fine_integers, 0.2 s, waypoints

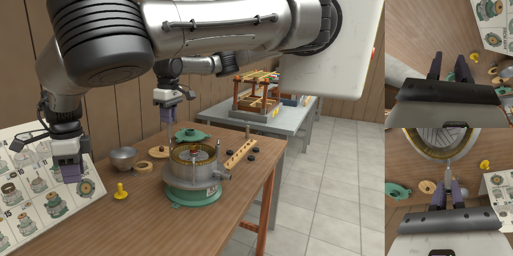R 436 143 248, 1 1 -100, -2 100 1, 16. L 465 484 189, 0 0 -100, 73 -69 0, 30. Base. Camera -71 789 505, 50 -79 -34, -84 -54 1
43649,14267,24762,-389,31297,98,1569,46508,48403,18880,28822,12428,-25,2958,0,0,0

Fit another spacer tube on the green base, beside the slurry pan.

43700,14288,24227,-386,31298,100,0,46494,48395,18890,28876,12330,-50,2958,-41,4,0
